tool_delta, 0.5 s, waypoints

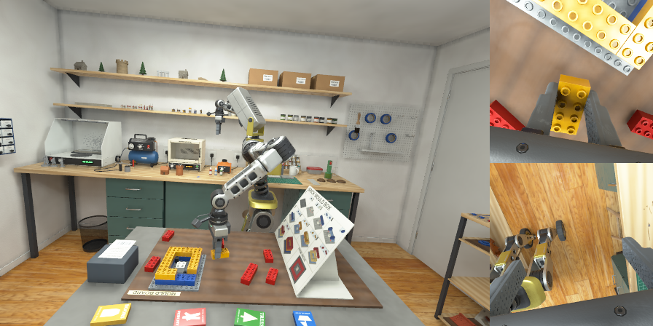R -192 96 1676, 0 100 0, -1 0 100, 110. L -71 488 757, 0 100 0, -34 0 94, 30. Base. Camera 1379, 1 18 98, 100 -7 0

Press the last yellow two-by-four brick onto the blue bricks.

R500500500 L589460449500500523490
